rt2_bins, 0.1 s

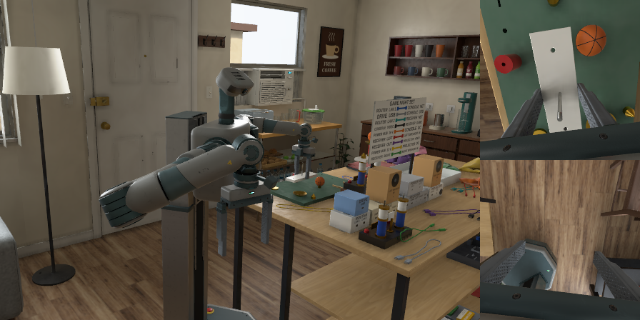R 284 -543 234, 0 -1 -100, -63 -78 0, 128. L 280 692 90, 0 0 -100, 86 -51 0, 64. Base. Camera 535 -1494 712, -26 93 -24, 96 28 3

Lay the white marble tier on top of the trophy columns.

0 128 128 128 128 128 128 0 137 108 133 128 128 127 145 128 128 128
